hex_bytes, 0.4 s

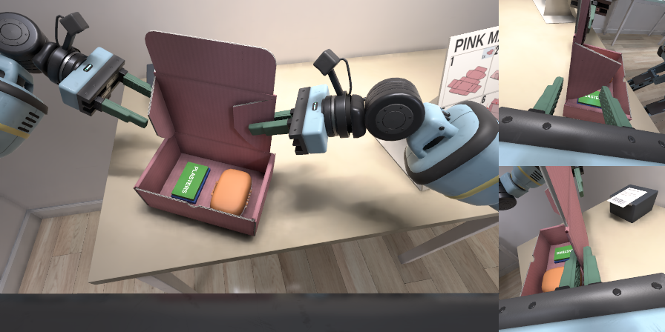R 15 321 305, -88 41 23, 26 1 97, 7. L -186 314 342, 86 46 -21, -24 1 -97, 56. Base. Head 0 56. Camera 1275, 0 83 56, 100 0 0

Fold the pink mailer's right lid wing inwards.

800800800800800800F4FA7B4687088CE2318DE7C9800800800800800
